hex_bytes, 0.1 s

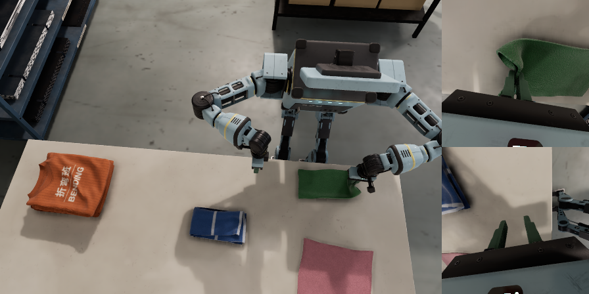R 122 1458 644, -1 100 -9, 10 9 99, 36. L 575 1553 600, -11 99 1, -99 -11 10, 6. Base. Camera 2418, -2 89 46, 100 3 0

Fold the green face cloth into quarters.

800800800800800800ACA80588D79D8407FF802F39800800800
